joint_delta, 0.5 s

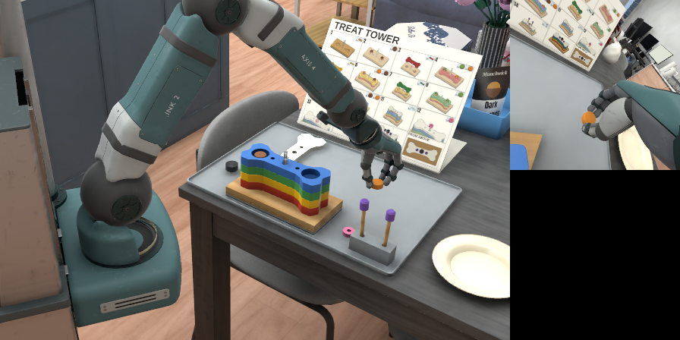R joints -8 26 111 5 0, 618 90 97, 1 0 -100, 99 13 1, 22, tips 15 28 124, 24 66 125, 7 65 125. Torso joints 518. Base. Camera -29 -864 834, 30 79 -54, 94 -35 2

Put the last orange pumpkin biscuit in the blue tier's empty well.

R441324649532504485t500505499i500499500m500497499 B500500500
